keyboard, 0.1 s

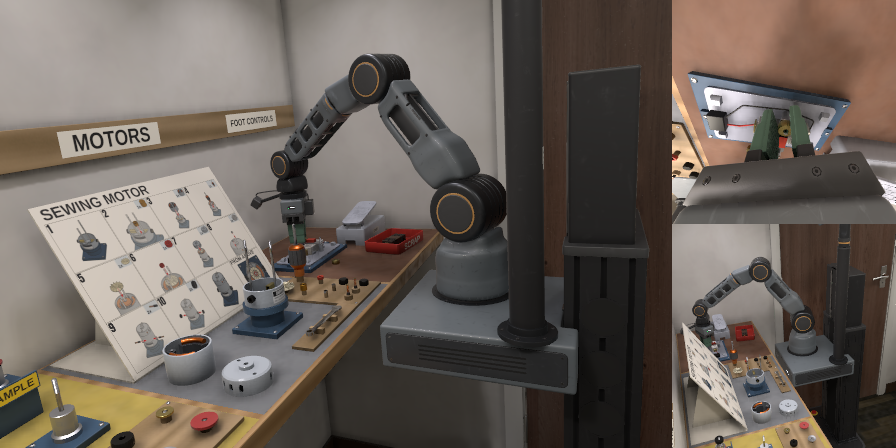R -130 318 1262, -1 100 0, 6 0 100, 17. Base. Camera 1230, -2 23 97, 99 10 0

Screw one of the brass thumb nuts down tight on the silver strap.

> w1 e9 x17
